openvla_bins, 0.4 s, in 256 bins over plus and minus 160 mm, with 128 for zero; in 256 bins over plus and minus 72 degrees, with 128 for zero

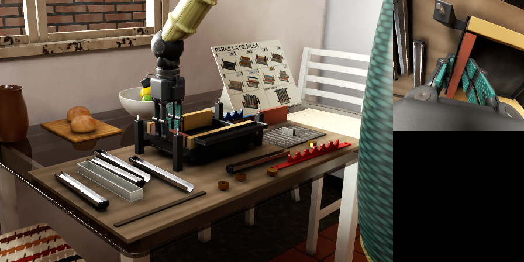R -79 -3 1337, -1 96 28, 74 -18 65, 30. Base. Camera 515, 2 -95 -30

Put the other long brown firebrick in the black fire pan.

128 110 122 128 128 128 68 128 128 128
